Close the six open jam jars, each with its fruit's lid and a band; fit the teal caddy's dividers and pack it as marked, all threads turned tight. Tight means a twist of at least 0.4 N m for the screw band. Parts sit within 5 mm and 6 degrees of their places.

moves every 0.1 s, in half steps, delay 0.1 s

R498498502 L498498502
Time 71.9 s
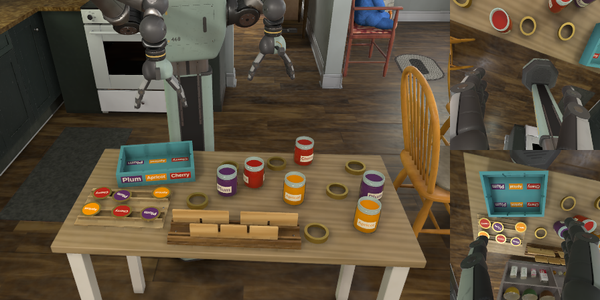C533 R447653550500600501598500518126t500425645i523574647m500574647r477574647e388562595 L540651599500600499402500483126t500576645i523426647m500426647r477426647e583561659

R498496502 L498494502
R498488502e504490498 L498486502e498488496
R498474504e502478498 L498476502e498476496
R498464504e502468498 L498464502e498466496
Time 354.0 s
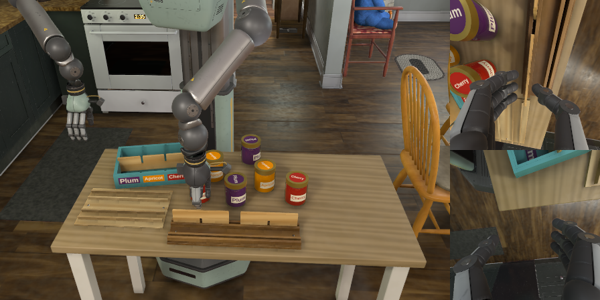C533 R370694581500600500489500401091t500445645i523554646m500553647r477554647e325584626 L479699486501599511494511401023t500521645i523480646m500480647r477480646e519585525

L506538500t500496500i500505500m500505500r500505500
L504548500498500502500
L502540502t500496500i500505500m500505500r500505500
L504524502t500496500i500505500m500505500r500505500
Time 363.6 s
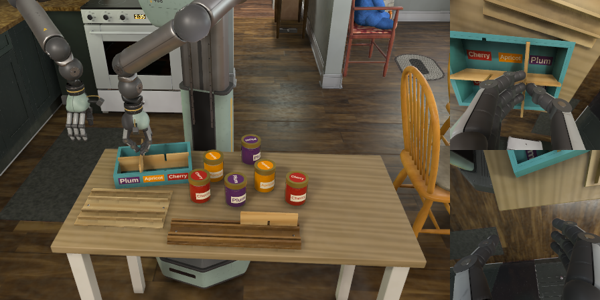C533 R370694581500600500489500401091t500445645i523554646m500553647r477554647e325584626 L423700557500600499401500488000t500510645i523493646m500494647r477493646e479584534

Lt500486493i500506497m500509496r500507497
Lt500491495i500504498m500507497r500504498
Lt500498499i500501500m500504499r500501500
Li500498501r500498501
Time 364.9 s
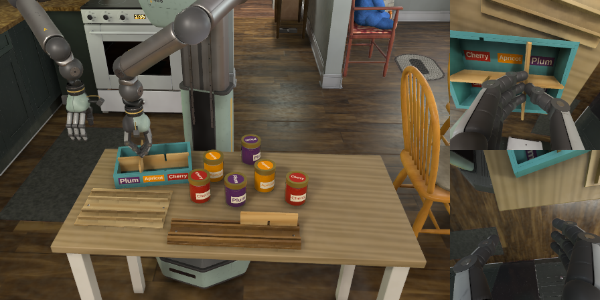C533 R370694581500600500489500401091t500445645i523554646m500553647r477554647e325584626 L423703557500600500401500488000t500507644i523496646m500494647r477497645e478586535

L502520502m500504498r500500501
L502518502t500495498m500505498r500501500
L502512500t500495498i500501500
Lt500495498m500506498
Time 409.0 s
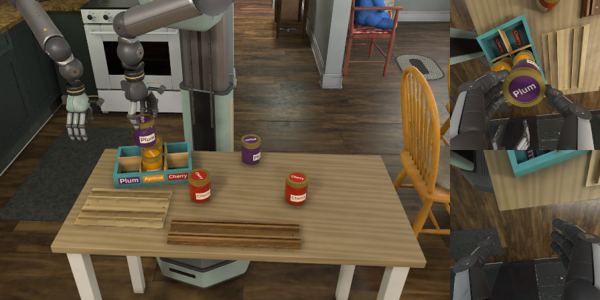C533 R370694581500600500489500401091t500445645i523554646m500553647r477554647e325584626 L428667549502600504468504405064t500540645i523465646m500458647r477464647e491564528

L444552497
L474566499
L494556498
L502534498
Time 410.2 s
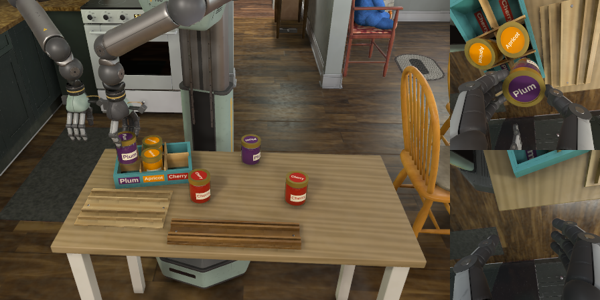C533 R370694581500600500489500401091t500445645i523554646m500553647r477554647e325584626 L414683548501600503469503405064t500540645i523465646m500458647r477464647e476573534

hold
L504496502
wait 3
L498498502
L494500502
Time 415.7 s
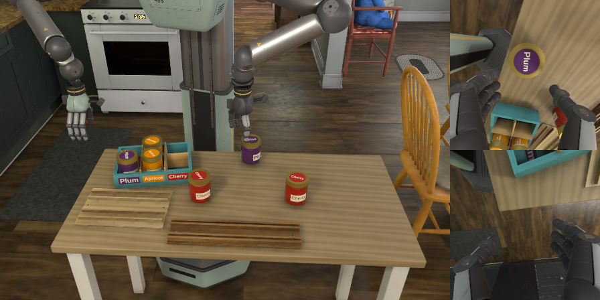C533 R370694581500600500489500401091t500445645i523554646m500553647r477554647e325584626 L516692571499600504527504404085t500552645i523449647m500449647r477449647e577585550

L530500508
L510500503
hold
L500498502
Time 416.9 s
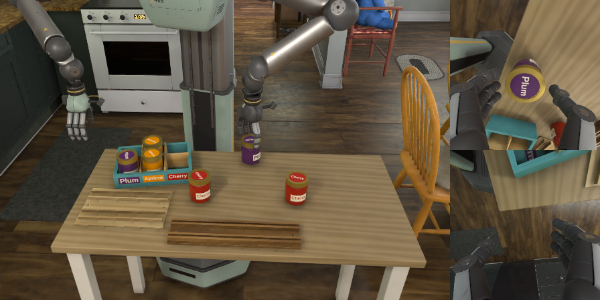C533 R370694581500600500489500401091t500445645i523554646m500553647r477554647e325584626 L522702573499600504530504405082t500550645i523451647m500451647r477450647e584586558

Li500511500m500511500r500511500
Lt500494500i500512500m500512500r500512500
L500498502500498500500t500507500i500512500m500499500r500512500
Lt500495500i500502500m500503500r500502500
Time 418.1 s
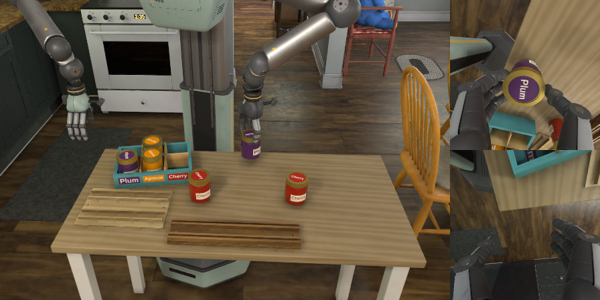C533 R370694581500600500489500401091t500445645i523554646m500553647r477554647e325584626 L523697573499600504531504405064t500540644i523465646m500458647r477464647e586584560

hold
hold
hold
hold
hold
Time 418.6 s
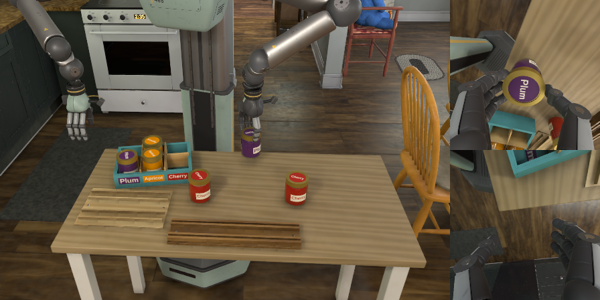C533 R370694581500600500489500401091t500445645i523554646m500553647r477554647e325584626 L523696573499600504531504405064t500540644i523465646m500458647r477464647e586584560

L498498502
hold
L498498502
hold
hold
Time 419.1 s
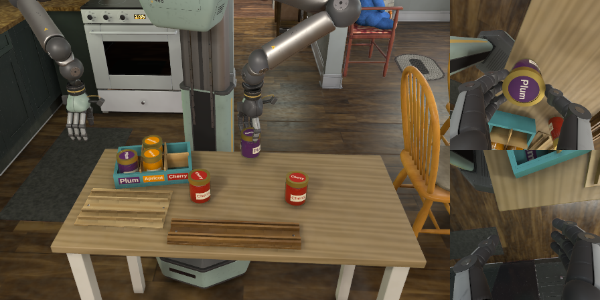C533 R370694581500600500489500401091t500445645i523554646m500553647r477554647e325584626 L522696573499600504531504405064t500540644i523465646m500458647r477464647e586584560

R492498494 L500482502
R485498485 L496466498
R474498470 L483448485498498500500
R464500462 L465436472500494500500
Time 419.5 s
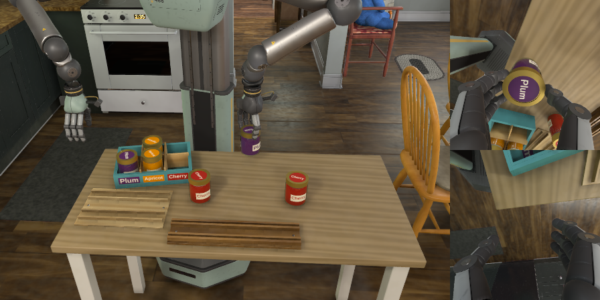C533 R368694579500600500489500401091t500445645i523554646m500553647r477554647e325584626 L521691572499600503531504405064t500540644i523465646m500458647r477464647e587583560

R468500466 L445446453500492500500
R479498477 L427464438500488498500
R491498489 L417476435500486498500
L413478437498486498500e408492421
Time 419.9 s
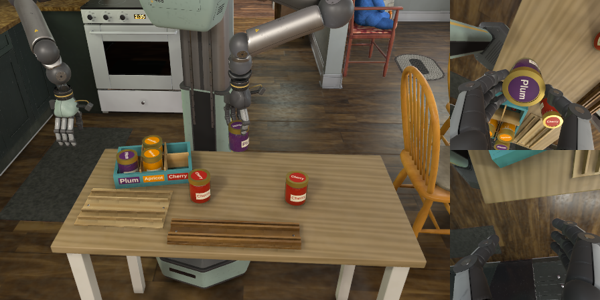C533 R362694572500600500489500401091t500445645i523554646m500553647r477554647e326584624 L508682561499600504538504408064t500540644i523465646m500458647r477464647e578581550

L409480445498486500500e406490431
L409480451498486500500e407494443
L402480459500484500500e397486446
L400480466500484500500e393470450
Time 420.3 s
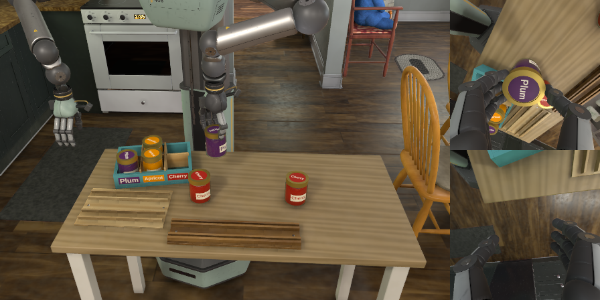C533 R362694572500600500489500401091t500445645i523554646m500553647r477554647e326583624 L488678549499600503548503412064t500540644i523465646m500458647r477464647e557580535

L395480474498484502500e394476460
L395478486498482500500e388480470
L396478498500482500500e385474478
L395478508500484502500e389478486
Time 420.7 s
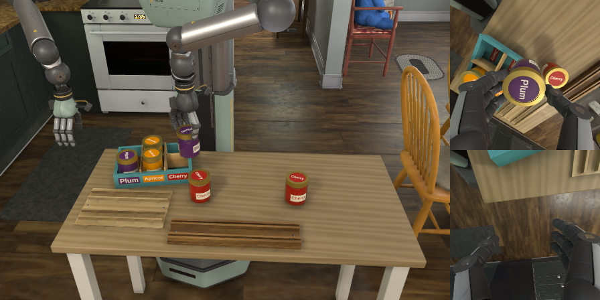C533 R362694572500600500489500401091t500445645i523554646m500553647r477554647e326583624 L464674544499600503559503419064t500540644i523465646m500458647r477464647e534575526

L399480520498484502500e392488494
Re500502498 L398476528498484502500e388476502
L402478539500484500500e389476510
Re502502496 L405480547500484500500e395490516
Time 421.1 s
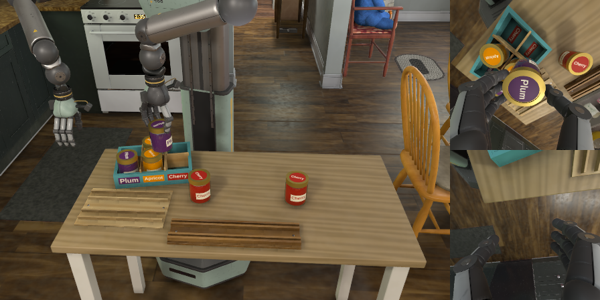C533 R362694572500600500489500401091t500445645i523554646m500553647r477554647e326584624 L441670548498600502569503427064t500540644i523465646m500458647r477464647e509570524

Re502494492 L409482555500486502500e402496525
R502498502e502496492 L413484559500486502500e398482532
Re502502496 L418500562500486502500e404492541
Re500502498 L427520558500488502500e412516539
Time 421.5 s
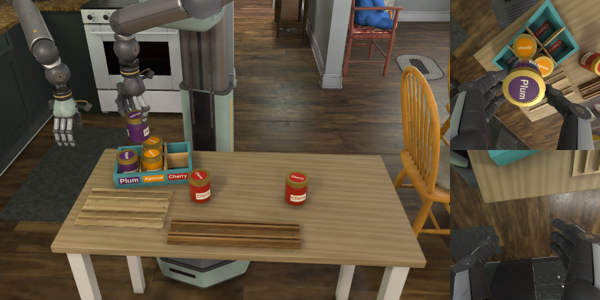C533 R362694572500600500489500401091t500445645i523554646m500553647r477554647e326583624 L421668561498600502576503436064t500540644i523465646m500458647r477464647e486567530

L445550545500492502500e432544532
L468566526500496502500e455550526
L489556511e477542515
L500534504e496538506
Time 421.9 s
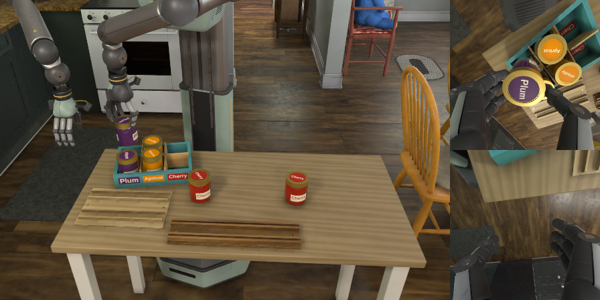C533 R362694572500600500489500401091t500445645i523554646m500553647r477554647e326583624 L410680569498600502580503440064t500540644i523465646m500458647r477464647e471574537

L504516502
L504502500
hold
hold
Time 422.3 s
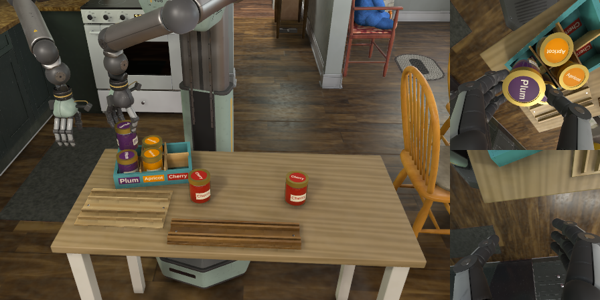C533 R362694572500600500489500401091t500445645i523554646m500553647r477554647e326583624 L410683569497600502580504440064t500540644i523465646m500458647r477464647e471580538

hold
hold
L506494500
R502496502
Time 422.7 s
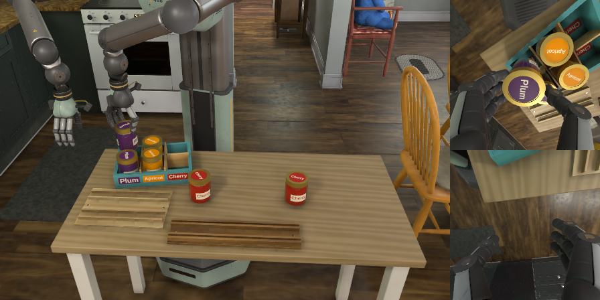C533 R362694572500600500489500401091t500445645i523554646m500553647r477554647e326583624 L410683569497600502580504440064t500540644i523465646m500458647r477464647e471579538

L504494500
hold
hold
L508504500
L512514499
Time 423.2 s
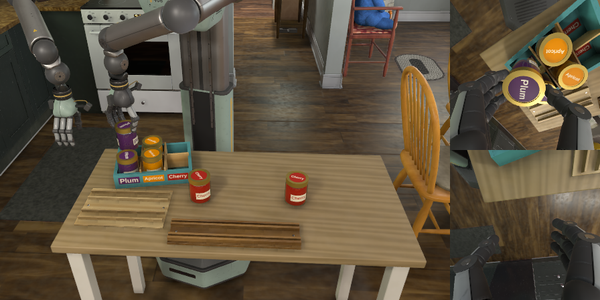C533 R362694572500600500489500401091t500445645i523554646m500553647r477554647e326583624 L410683569497600502580504440064t500540644i523465646m500458647r477464647e471579537

L510526501
L504534502500498500500
L502544504
L502552502
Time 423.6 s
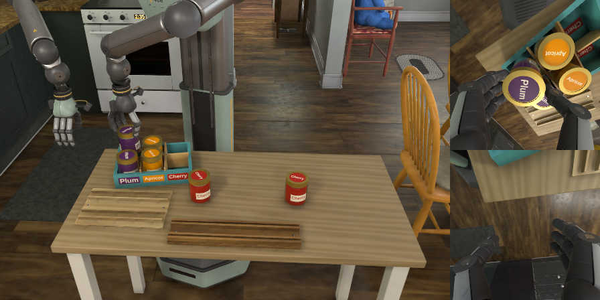C533 R362694572500600500489500401091t500445645i523554646m500553647r477554647e326583624 L411689568497600502580504440064t500540644i523465646m500458647r477464647e471583538

L502546502
L502534500
L502520500
L504514502t500472493i500515497m500520497r500516497
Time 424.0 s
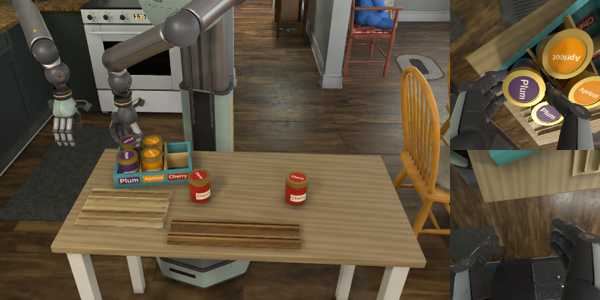C533 R361694572500600500489500401091t500445645i523554646m500553647r477554647e326583624 L411700568498600502580503440064t500540644i523465646m500458647r477464647e470590540

Lt500490499i500505500m500507500r500505500
Lt500501500i500499500m500499500r500499500
hold
Li500499500m500499500r500499500
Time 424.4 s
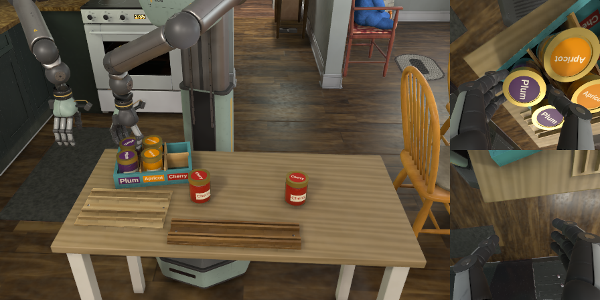C533 R362694572500600500489500401091t500445645i523554646m500553647r477554647e326583624 L411701568497600502580504440067t500542645i523465647m500457647r477464647e471591540

Lt500499500i500499500m500499500r500499500
Lt500501500i500497500m500497500r500497500
Lt500505500i500490500m500493500r500490500
Lt500508500i500488500m500492500r500490500
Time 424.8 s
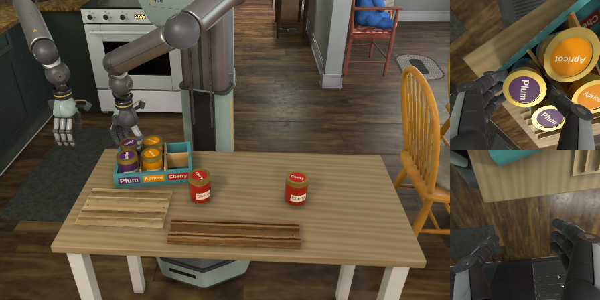C533 R362694572500600500489500401091t500445645i523554646m500553647r477554647e326583624 L411702568497600502580503440070t500543645i523463646m500456647r477462647e470591540

Li500491500m500495500
Lt500503500i500496500m500499500
L502496500m500502500
L502484500
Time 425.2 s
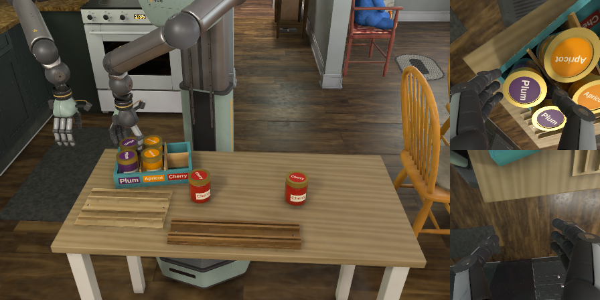C533 R362694572500600500489500401091t500445645i523554646m500553647r477554647e326583624 L411702569497600502580503440083t500550645i523452647m500449647r477453647e470591540

L504468500t500501500i500499500r500499500
L519454489500502500500t500504500i500497500m500499500r500496500e517466481
L537446474500504500500m500498500e534454470
L562458457500504500500t500503500e558462461
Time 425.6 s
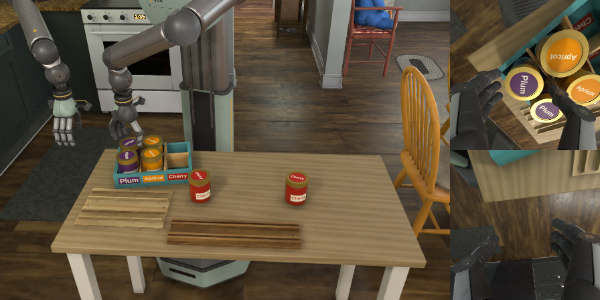C533 R361694572500600500489500401091t500445645i523554646m500553647r477554647e326583624 L412696568497600502580503440082t500550645i523451647m500451647r477452647e472587538

L581482444500506500500e574474460
L590496437500506500500i500499500
L590500435502506500500
L590502437500506498500
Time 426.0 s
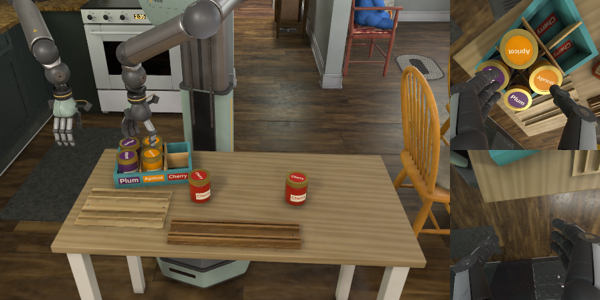C533 R362694572500600500489500401091t500445645i523554646m500553647r477554647e326583624 L428690556497600502577504437086t500553645i523450647m500449647r477449647e488580529

L588502437500506500500e585484481
L588502439500508500500e587478485
L590502437500508500500e585482491
L590502437500506500500e580486496
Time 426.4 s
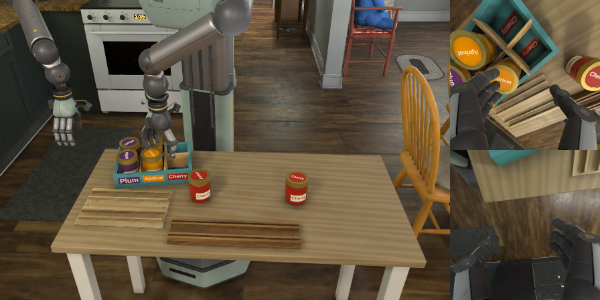C533 R362694572500600500489500401091t500445645i523554646m500553647r477554647e326583624 L447691541497600502574504433086t500553645i523449647m500449647r477449647e508577525

L590502435500506500500
L586502437500506500500e586506507
L583504441500506500500
L567502454500504500500
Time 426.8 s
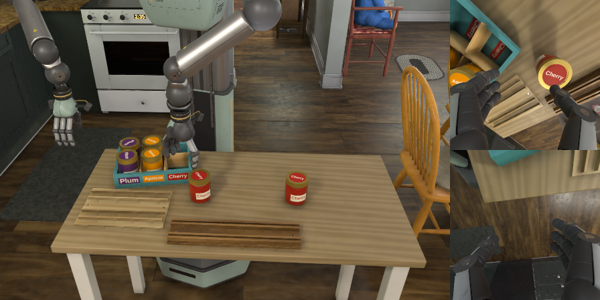C533 R362694572500600500489500401091t500445645i523554646m500553647r477554647e326583624 L466692527497600502570504429086t500553645i523449647m500449647r477449647e527575525

L544500468500504500500
L523500485
hold
hold
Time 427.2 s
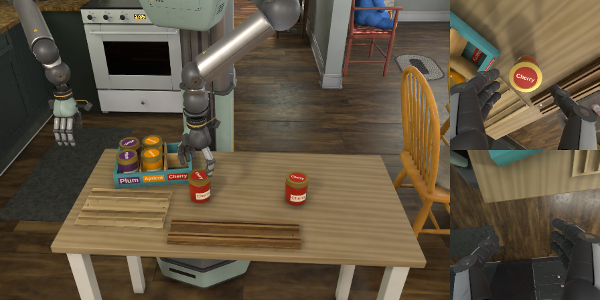C533 R362694572500600500489500401091t500445645i523554646m500553647r477554647e326583624 L477692519497600503568504427086t500553645i523449647m500449647r477449647e536575526

L500498502
hold
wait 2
L500500502
hold
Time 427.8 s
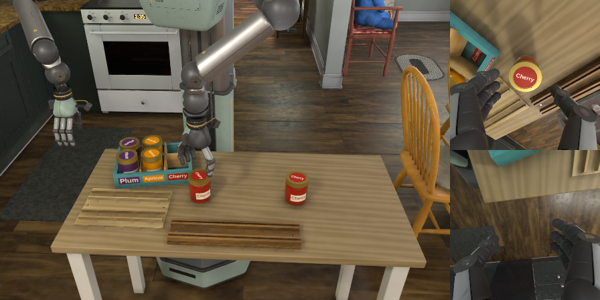C533 R362694572500600500489500401091t500445645i523554646m500553647r477554647e326583624 L477692519498600503568504427086t500553645i523449647m500449647r477449647e536574526

hold
L500498502
hold
L502502502
L504512502
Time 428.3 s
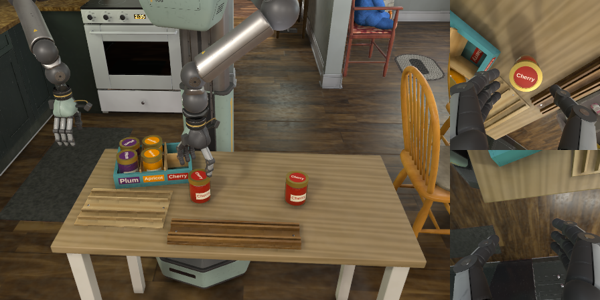C533 R362694572500600500489500401091t500445645i523554646m500553647r477554647e326583624 L476693519498600503568504427086t500553645i523449647m500449647r477449647e536575526

L504526504
L502540504e494538502
L502544502t500497500i500503500m500503500r500503500e496546504
L502532500t500493500i500506500m500506500r500506500
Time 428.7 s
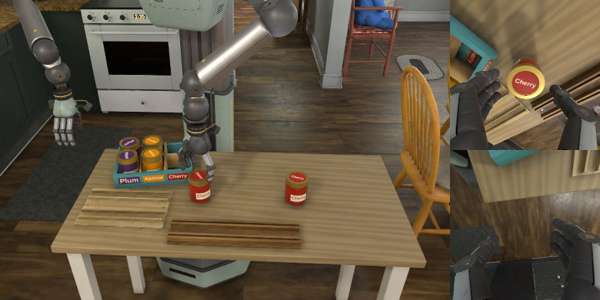C533 R362694572500600500489500401091t500445645i523554646m500553647r477554647e326583624 L477700520498600503568504427086t500553645i523449647m500449647r477449647e535579526

L500518502t500490500i500509500m500509500r500509500
Lt500489500i500511500m500511500r500511500
Li500512500m500512500r500512500
Lt500499500i500512500m500512500r500512500
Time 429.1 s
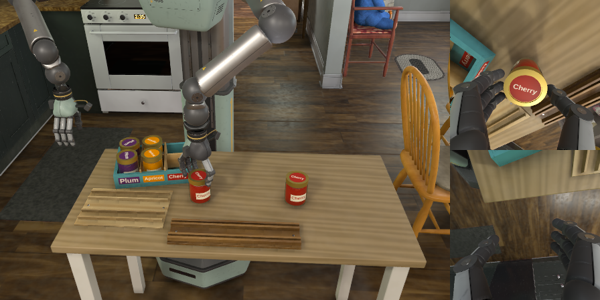C533 R362694572500600500489500401091t500445645i523554646m500553647r477554647e326583624 L477703519498600503568504427068t500544645i523459647m500458647r477459647e535583527

Lt500502500i500501500m500502500r500501500
Lt500486499i500505499m500508499r500505499
L502496500t500470495i500510498m500514498r500511498
L502490500t500464491i500516497m500519497r500516497
L502480502m500520496
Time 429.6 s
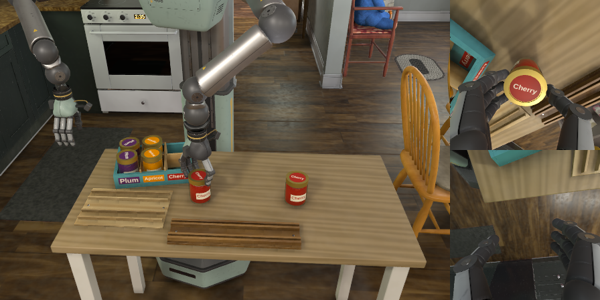C533 R362694572500600500489500401091t500445645i523554646m500553647r477554647e326583624 L477703519498600503568504427064t500542645i523465646m500460647r477466646e535583527

L500468502t500463488i500522495m500526494r500520495
L500462502t500463489m500526495
L500464502
L500476502
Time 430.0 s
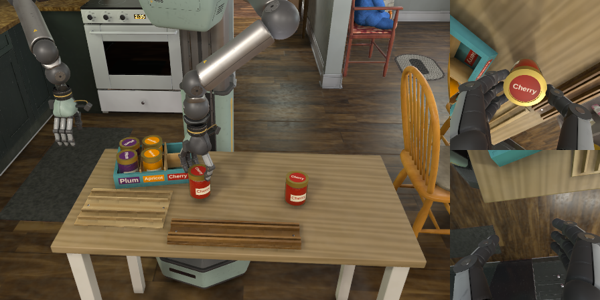C533 R362694572500600500489500401091t500445645i523554646m500553647r477554647e326583624 L477697519498600503568504427064t500541645i523465646m500460647r477467646e537581527

hold
L502494502
L502494502
hold
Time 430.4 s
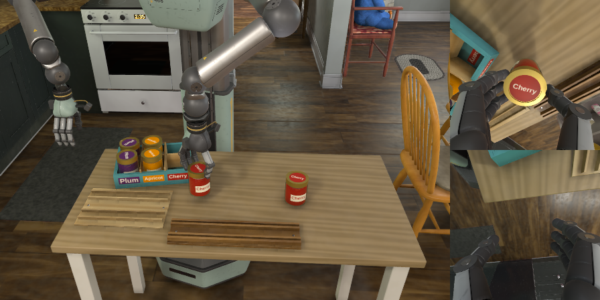C533 R362694572500600500489500401091t500445645i523554646m500553647r477554647e326583624 L477696519498600503568504427064t500541645i523465646m500460647r477467646e537579527

hold
L500482504
L500466506
L493442514500502500500
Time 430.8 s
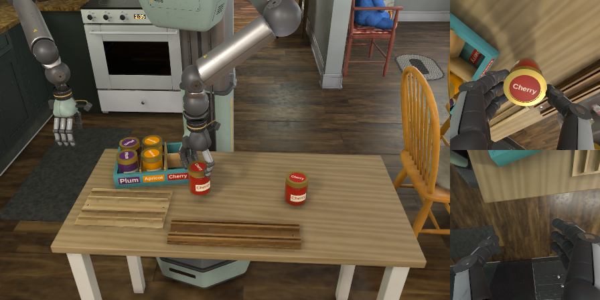C533 R362694572500600500489500401091t500445645i523554646m500553647r477554647e326583624 L477694520498600503568504427064t500541645i523465646m500460647r477467646e538579527

L484426529500504500500
L467434552498508500500
L454456576500512500500e455480487
L443482587500514500500
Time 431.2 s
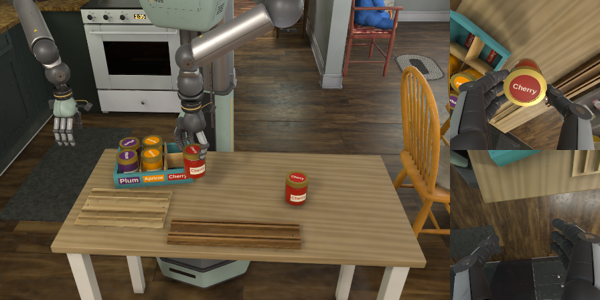C533 R362694572500600500489500401091t500445645i523554646m500553647r477554647e326583624 L472681528498600502565503424064t500541645i523466646m500460647r477467646e538573527

L441498589500514500500
L445508585500512500500
L454508574500510500500
L469504556502508500500
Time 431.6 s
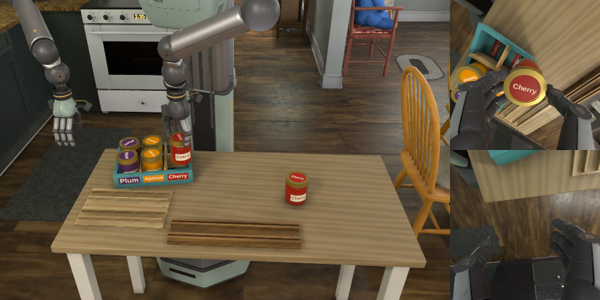C533 R362694572500600500489500401091t500445645i523554646m500553647r477554647e326583624 L459682546498600502557503418064t500541645i523465646m500460647r477467646e523574524

L480500535502506500500
L493498518
hold
hold
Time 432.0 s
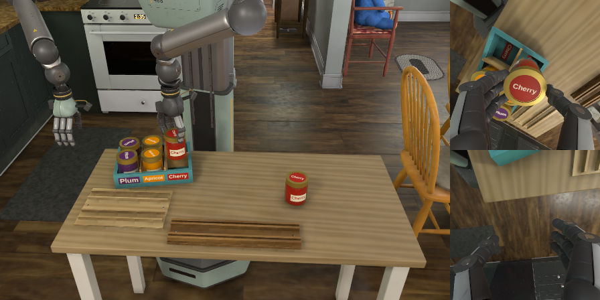C533 R362694572500600500489500401091t500445645i523554646m500553647r477554647e326583624 L455683553499600503554504416064t500541645i523465646m500460647r477467646e515577524

hold
hold
hold
L500504500
L498514498e492508502
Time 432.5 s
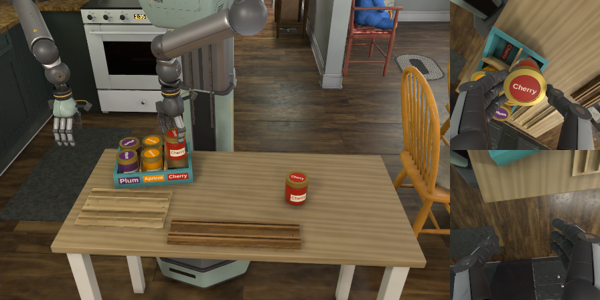C533 R362694572500600500489500401091t500445645i523554646m500553647r477554647e326583624 L455683553498600504554504416064t500541645i523465646m500460647r477467646e516577524

L500526500e492514502
L502534502e492524504
L502544502e494530504
L502550502498500502500e492534506
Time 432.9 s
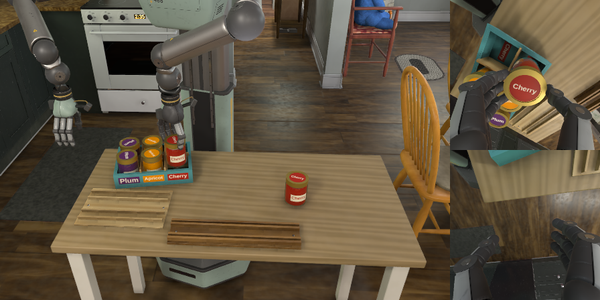C533 R362694572500600500489500401091t500445645i523554646m500553647r477554647e326583624 L455690552499600504554504416064t500541645i523465646m500460647r477467646e514581525

L502544504e492530506
L502532502e496520504
L502520500
L502516502t500472493i500516497m500520497r500514497
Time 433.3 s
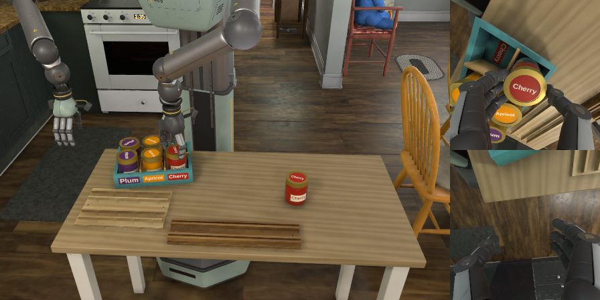C533 R362694572500600500489500401091t500445645i523554646m500553647r477554647e326583624 L454700552498600503554503416064t500541645i523466646m500460647r477467646e512587526

Lt500490499i500506500m500507500r500505500
Lt500501500i500499500m500499500r500499500
hold
Li500499500m500499500r500499500
Lt500499500i500499500m500499500r500499500
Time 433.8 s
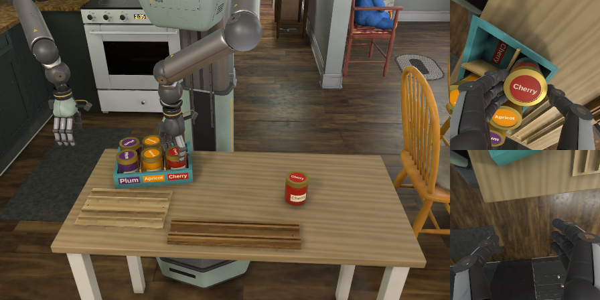C533 R362694572500600500489500401091t500445645i523554646m500553647r477554647e326583624 L454701552498600503554504416068t500544645i523464647m500458647r477465646e512588526

L504498502t500502500i500497500m500497500r500497500
Lt500506500i500491500m500493500r500491500
Lt500509500i500488500m500492500r500485500
Lt500506500i500491500m500496500r500489500
Lt500502500i500496500r500495500
